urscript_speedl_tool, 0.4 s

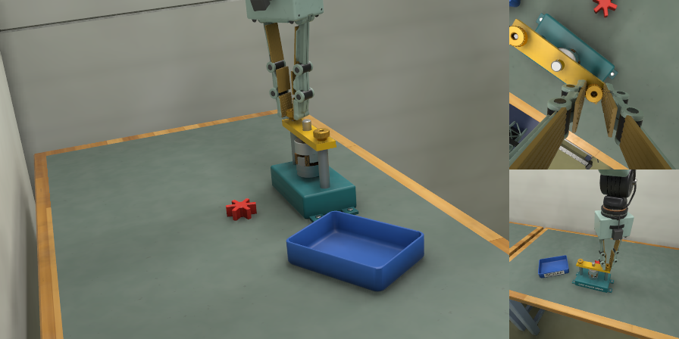R 37 346 1252, 0 100 0, -73 0 68, 26. Camera 510, -3 35 94, 100 10 0

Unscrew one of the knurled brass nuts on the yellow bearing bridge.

speedl(in_tool([0.000, 0.000, 0.000, 0.00, 0.00, -1.56]), a=5)
rq_move(229)
